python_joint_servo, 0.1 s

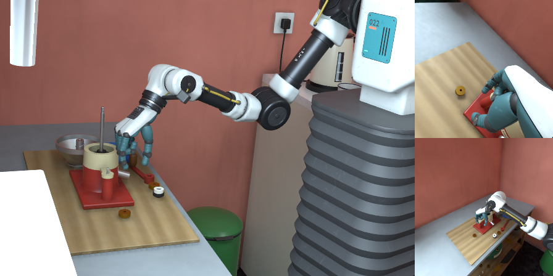R joints 23 14 91 21 -77 -1, 555 -285 130, -1 11 -99, 100 8 -1, 25, tips 15 19 124, 15 74 125, 6 44 74, -10 40 66, -22 39 60. Torso joints 412. Base. Camera 1273 969 714, -56 -76 -33, -82 57 8
arm.servo_j([0.393, 0.237, 1.595, 0.368, -1.343, -0.022])
arm.gripper.move(0.025)
arm.move_thumb(0.015, 0.019, 0.124)
arm.move_index(0.015, 0.074, 0.125)
arm.move_middle(0.006, 0.044, 0.074)
arm.move_ring(-0.010, 0.040, 0.066)
arm.move_little(-0.022, 0.039, 0.060)
torso.move(0.412)
base.move(0.000, 0.000, 0.000)

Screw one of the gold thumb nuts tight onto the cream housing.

arm.servo_j([0.449, 0.136, 1.378, 0.267, -1.187, -0.160])
arm.gripper.move(0.026)
arm.move_thumb(0.015, 0.018, 0.124)
arm.move_middle(0.006, 0.043, 0.075)
arm.move_ring(-0.011, 0.040, 0.066)
arm.move_little(-0.021, 0.039, 0.060)
